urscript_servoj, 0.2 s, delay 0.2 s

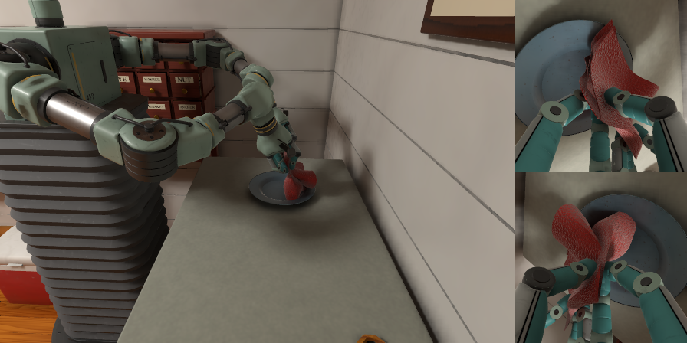R joints 71 24 -71 85 -143 85 34, 638 -49 112, 38 30 -88, -92 6 -38, 0, tips 0 -13 147, 5 2 147, -5 4 147. L joints 89 23 -100 84 -122 63 50, 637 36 111, 37 -28 -88, 93 5 37, 1, tips 0 12 147, 5 -4 148, -4 -4 148. Torso joints 416. Camera 584 -812 500, -3 88 -47, 100 4 1
servoj([1.2427, 0.4120, -1.2422, 1.4911, -2.4924, 1.4908, 0.5873]) # right
rq_move(254) # right
set_thumb([0.000, -0.013, 0.147]) # right
set_index([0.005, 0.002, 0.147]) # right
set_middle([-0.005, 0.004, 0.147]) # right
servoj([1.5473, 0.3932, -1.7524, 1.4723, -2.1236, 1.1056, 0.8791]) # left
rq_move(254) # left
set_thumb([0.000, 0.012, 0.147]) # left
set_index([0.005, -0.004, 0.148]) # left
set_middle([-0.004, -0.004, 0.148]) # left
set_torso([0.416])

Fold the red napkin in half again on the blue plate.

servoj([1.1464, 0.4621, -1.2667, 1.6437, -2.5830, 1.4697, 0.7004]) # right
rq_move(188) # right
set_thumb([0.000, 0.015, 0.128]) # right
set_index([-0.029, -0.017, 0.115]) # right
set_middle([0.029, -0.017, 0.115]) # right
servoj([1.4911, 0.4332, -1.8006, 1.6251, -2.2735, 1.0731, 1.0644]) # left
rq_move(184) # left
set_thumb([0.000, -0.017, 0.128]) # left
set_index([-0.029, 0.016, 0.115]) # left
set_middle([0.029, 0.017, 0.114]) # left
